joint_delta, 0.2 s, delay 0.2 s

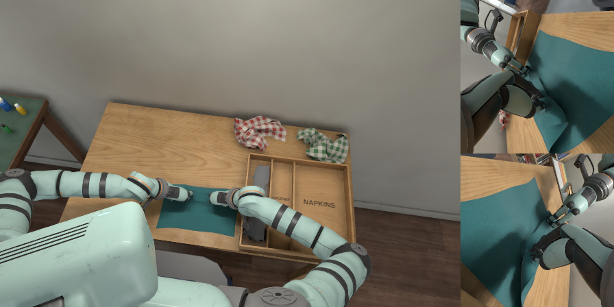R joints 34 49 -62 111 60 -45 -21, 383 -91 25, 37 1 -93, -1 100 1, 0, tips 11 42 101, 18 43 104, 4 44 104. L joints 48 44 -78 111 47 -43 3, 377 34 31, 37 -1 -93, 0 100 -1, 0, tips 11 -37 102, 17 -46 105, 3 -46 104. Torso joints 311. Base. Camera 52 -138 985, 47 3 -88, 14 -99 3

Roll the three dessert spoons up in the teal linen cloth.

R492501501504489502501500t505519489i498484492m500492496 L493501501502490501501500t505478488i500516492m501507496
